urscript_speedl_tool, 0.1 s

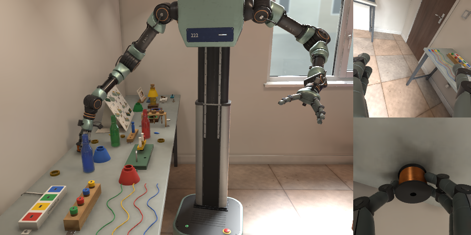R -506 543 1358, -29 94 -18, 52 0 -85, 36, tips 0 -27 145, 12 27 147, -12 27 146. L 457 276 1002, -56 29 -77, -82 -32 47, 126, tips 0 75 145, 12 -74 147, -12 -74 147. Base. Camera 577, -1 28 96, 100 2 0

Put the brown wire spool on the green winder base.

speedl(in_tool([-0.038, 0.145, -0.152, -0.07, 0.01, -0.21]), a=5) # right
rq_move(211) # right
set_thumb([0.000, 0.000, 0.000]) # right
set_index([0.000, 0.000, 0.000]) # right
set_middle([0.000, 0.000, 0.000]) # right
speedl(in_tool([0.000, 0.000, 0.000, 0.00, 0.00, 0.00]), a=5) # left
rq_move(0) # left
set_thumb([0.000, 0.000, 0.000]) # left
set_index([0.000, 0.000, 0.000]) # left
set_middle([0.000, 0.000, 0.000]) # left
set_base([0.000, 0.000, 0.00])
